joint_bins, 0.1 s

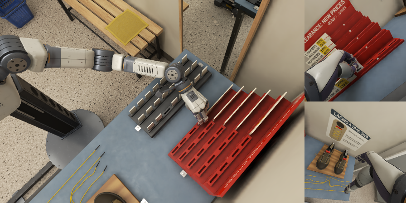R joints 125 18 -83 94 -91 97 -104, 498 6 506, 0 0 -100, 100 0 0, 96, tips 15 -12 123, 21 106 124, 4 106 125, -13 107 122, -28 104 102. L joints 3 43 31 66 79 -48 -55, 518 662 51, 41 2 -91, -91 -1 -41, 0, tips 20 -60 115, 23 -73 128, 3 -68 129, -9 -33 67, -20 -33 62. Torso joints 722. Base. Camera 713 439 990, -37 10 -92, 55 82 -13

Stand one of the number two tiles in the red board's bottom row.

128 128 128 128 128 128 128 255 128 128 128 128 128 128 128 128 128 128 128 128 128 128 128 128 128 128 128 128 128 128 25 128 129 129 128 128 128 128 128 128 128 128 128 128 128 128 128 128 128 128
